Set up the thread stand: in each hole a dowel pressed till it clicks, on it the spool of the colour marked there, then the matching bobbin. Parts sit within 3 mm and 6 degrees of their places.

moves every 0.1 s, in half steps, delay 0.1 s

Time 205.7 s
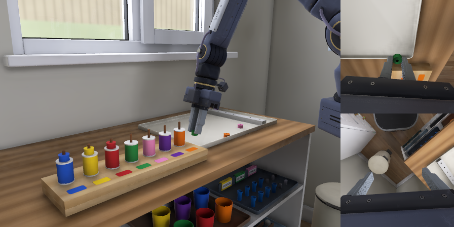C514 R649503486500600500400500492110e701410439 L516560445479597485558500418019e557433445

L458424451500518500500
L445444436500524500500
L435458429500528500500
L431470424500528500500
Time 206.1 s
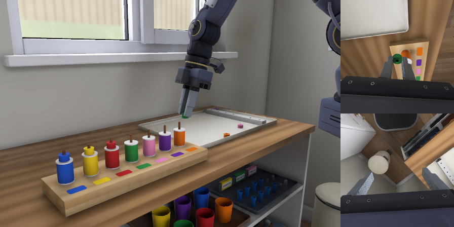C514 R649503486500600500400500492110e701410439 L507546435477597488546500411019e558422428

L432476426500528500500
L430478422498530501500
L432478421500530503500
L435480423501530502500
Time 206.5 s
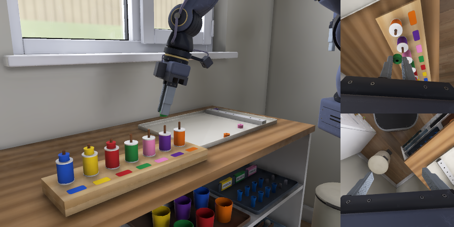C514 R649503486500600500400500492110e701410439 L492541419475597493526500404019e554422415

L438482424500530500500
L447490432500526500500
L459496446498520501500
L471504462498514501500
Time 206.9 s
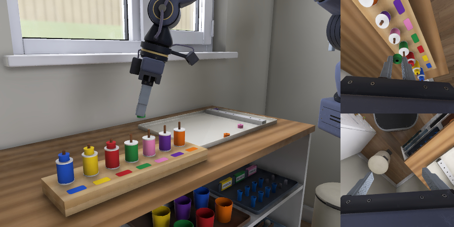C514 R649503486500600500400500492110e701410439 L479539403474597499506500400019e548425403

L478508476500510500500
L486508488
L494504495
L499502498
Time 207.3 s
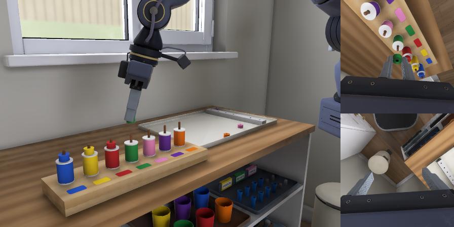C514 R649503486500600500400500492110e701410439 L475540400474597500501500400019e546428401

hold
hold
hold
L503514498
L503530498
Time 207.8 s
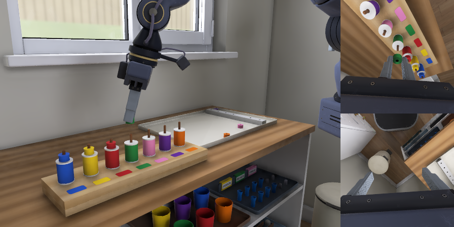C514 R649503486500600500400500492110e701410439 L475541400474597500502500400019e545428401

L503532498
L502520499
L502516499
L502518499
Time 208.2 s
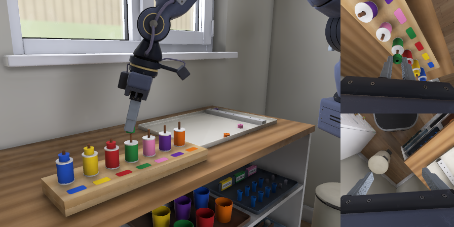C514 R649503486500600500400500492110e701410439 L475546400474597500502500400019e542431401

L502522499
L502522499
L502516499
L502508499
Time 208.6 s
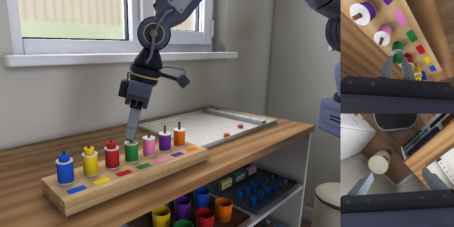C514 R649503486500600500400500492110e701410439 L475551400474597500502500400019e540434402

hold
hold
L502500499500500500512
hold
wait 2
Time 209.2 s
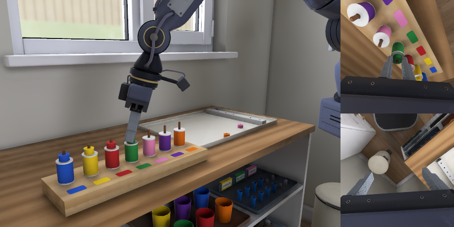C514 R649503486500600500400500492110e701410439 L475552400474597500502500400023e539434402

hold
hold
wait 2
L503474498
L506450501500502500500
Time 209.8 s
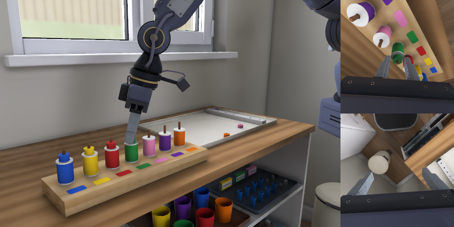C514 R649503486500600500400500492110e701410439 L475552400474597500502500400031e539434402

L519434516500506500500
L536434536500512500500
L555456557500520500500
L570484571500526500500
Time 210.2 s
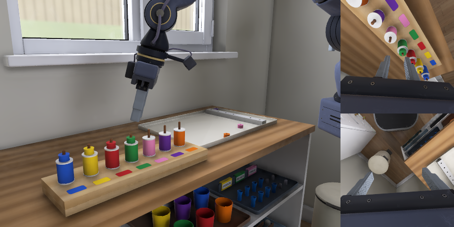C514 R649503486500600500400500492110e701410439 L480539405474597501495500400031e547426403

L577506578500528500500
L578516579500528500500
L578520579502528499500
L580520581502530499500
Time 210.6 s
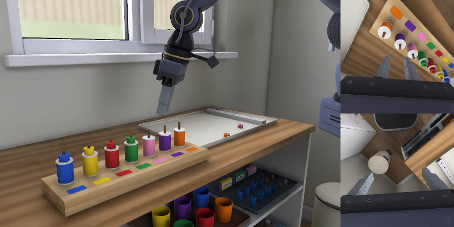C514 R649503486500600500400500492110e701410439 L496541422475597506475499403031e554421406

L580520581500530500500
L580520581500528500500
L577522578500528500500
L580522578502528499500e506504543
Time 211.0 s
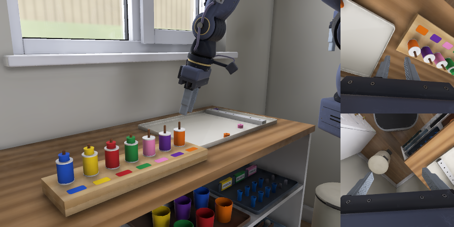C514 R649503486500600500400500492110e701410439 L512546439477597511456500410031e557420412

L580520578502528499500e509506550
L580520578500528500500e516506564
L580520578500528500500
L580520578500528500500
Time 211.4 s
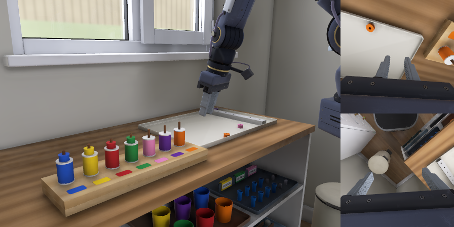C514 R649503486500600500400500492110e701410439 L528551456479597516438500421031e559421423

L580520578500530500500
L581520580500530500500
L578520579502528499500
L579522576502528499500
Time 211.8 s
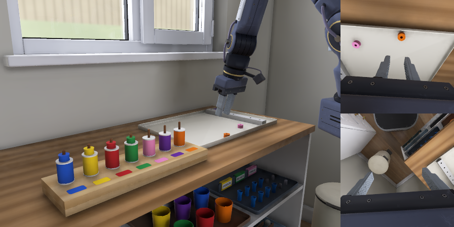C514 R649503486500600500400500492110e701410439 L544555473483597519423500436031e566423440

L577524570500526500500
L571524562501524502500
L556524548501520502500
L543524536502516499500
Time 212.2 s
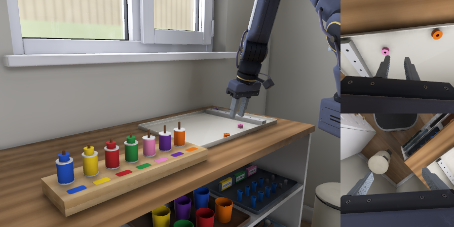C514 R649503487500600500400500492110e701410439 L559561487487597522413499451031e576428454

L525520524
L509516516500504500500
L503510508500502500500
L501504504
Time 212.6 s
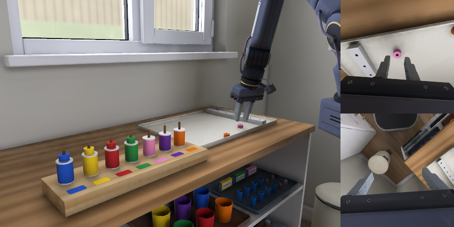C514 R649503486500600500400500492110e701410439 L563565493488597523410500456031e579432460

L500500500
hold
hold
L500510497
L500520497
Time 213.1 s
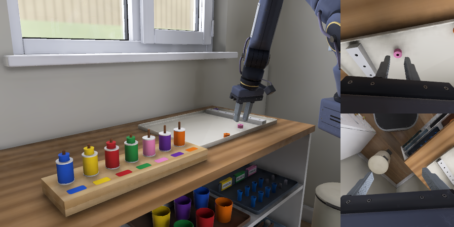C514 R649503486500600500400500492110e701410439 L563565493489597523410500456031e579433461

L500522497
L502516499500500500486
L502510499
L502508499
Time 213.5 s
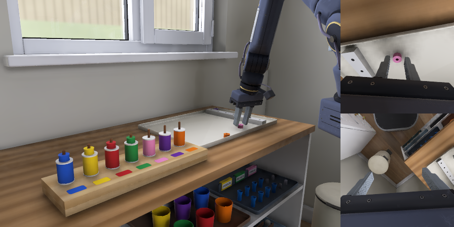C514 R649503487500600500400500492110e701410439 L563570493489597523410500456031e580436464

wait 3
L500502497500500500497
hold
hold
L498480494500500500496
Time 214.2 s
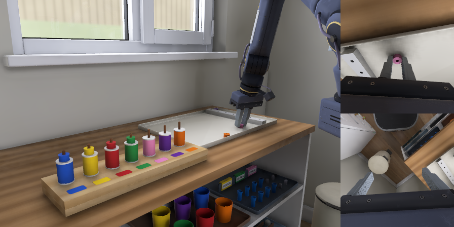C514 R650503486500600500400500492110e701410439 L563570493489597523410500456019e580437465

L491456487500496500500
L475438471500490500500
L456436453500484500500
L438444434500476500500
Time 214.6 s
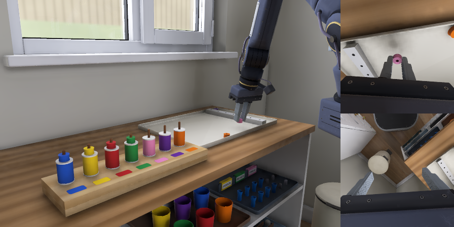C514 R649503487500600500400500492110e701410439 L561563490488597523411500454019e577431458

L431458424500472500500
L425468419500472500500
L424474417498472501500
L422476415498470501500
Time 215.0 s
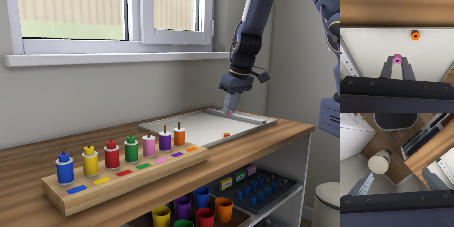C514 R649503486500600500400500492110e701410439 L547554475484597521421501438019e569423441

L424476417500468500500
L424478417500470500500
L422476418500470500500
L424476417500470500500
